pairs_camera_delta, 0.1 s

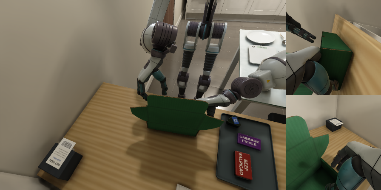R 60 -1 629, 38 80 46, -92 37 11, 51, tips 22 22 153, 30 93 154, 6 93 154. L 249 137 643, -29 94 18, 94 32 -15, 4, tips 22 -46 151, 29 -70 153, 6 -70 155. Base. Camera 1500, -13 -60 -79

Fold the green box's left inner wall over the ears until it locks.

R: position x=+1 y=+2 z=+3 rotation rx=+0.2 ry=+0.0 rz=+0.0 grip=-1 thumb thumb_x=+0 thumb_y=+0 thumb_z=+0 index index_x=+0 index_y=-1 index_z=+0 middle middle_x=+0 middle_y=+0 middle_z=+1 | L: position x=+14 y=+15 z=-8 rotation rx=+0.2 ry=-0.2 rz=-0.3 grip=-4 thumb thumb_x=+0 thumb_y=-18 thumb_z=-7 index index_x=+0 index_y=+11 index_z=-4 middle middle_x=+0 middle_y=+10 middle_z=-5 | base forward=+0 left=+0 turn_left=+0.0
